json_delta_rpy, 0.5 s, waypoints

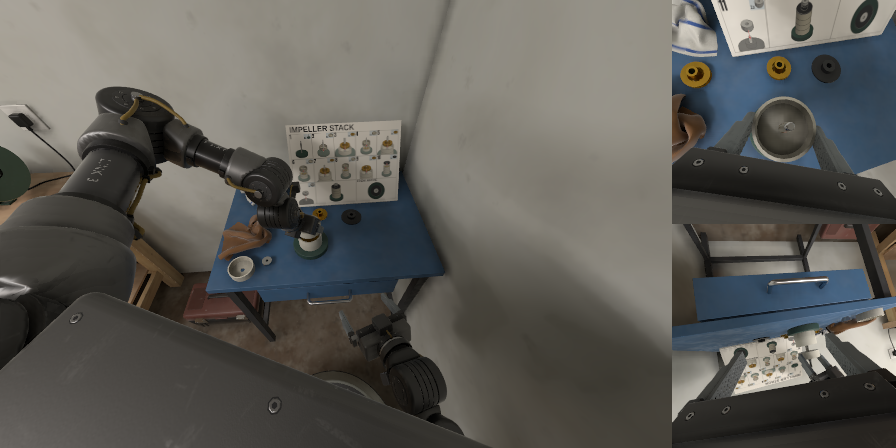R 346 19 870, 67 57 -47, -65 76 0, 110. L 524 246 909, 54 -3 -84, -5 -100 0, 76. Base. Head 18 50. Camera 124 24 1456, 61 20 -77, 31 -95 0

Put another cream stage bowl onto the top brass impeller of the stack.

{"right": {"position": {"x": -0.1, "y": -0.2, "z": 0.1}}, "left": {"position": {"x": 0.3, "y": 0.3, "z": -13.5}, "grip": 0.64}, "base": {"forward": 0.1, "left": 0.0, "turn_left": 0.0}}
